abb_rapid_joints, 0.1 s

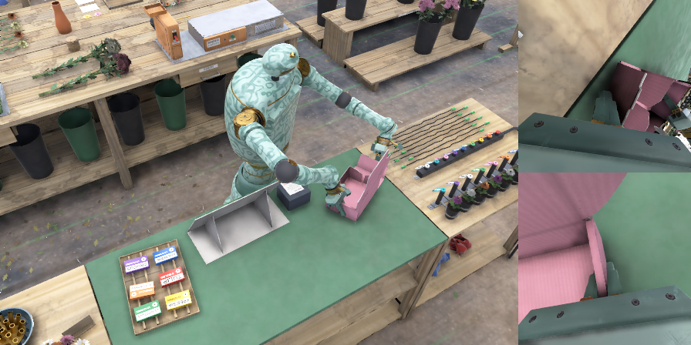R joints 104 33 -129 105 -151 63 -97, 553 -191 24, 51 -4 -86, -8 -100 0, 9. L joints 54 27 -41 71 105 -92 52, 578 144 23, 6 -60 -80, 2 -80 60, 0. Torso joints 293. Base. Camera 856 -1459 1632, -35 59 -73, 87 50 -1
T_ROB_R: MoveAbsJ [103.6,33.5,-128.6,105.1,-151.4,62.8,-97.0], vmax, fine, tool0;
T_ROB_R: g_MoveTo 9.1;
T_ROB_L: MoveAbsJ [53.7,27.1,-41.1,71.2,104.8,-92.3,51.8], vmax, fine, tool0;
T_ROB_L: g_MoveTo 0.0;
Set_torso [293.1];
Set_base [0.0,0.0,0.0];

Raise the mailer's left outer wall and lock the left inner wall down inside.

T_ROB_R: MoveAbsJ [101.9,36.6,-127.3,105.6,-153.1,58.8,-95.0], vmax, fine, tool0;
T_ROB_R: g_MoveTo 0.0;
T_ROB_L: MoveAbsJ [53.8,26.9,-41.2,70.9,104.7,-92.2,51.8], vmax, fine, tool0;
